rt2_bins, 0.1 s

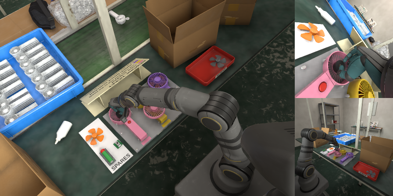R 535 150 34, 0 0 -100, 96 26 0, 6, tips 15 26 91, 15 52 91, 6 36 63. Base. Camera -3 350 922, 47 -31 -83, -66 -74 -10

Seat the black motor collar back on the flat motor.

0 128 128 126 128 128 128 237 128 128 128 128 128 128 128 128 128 128 128 128
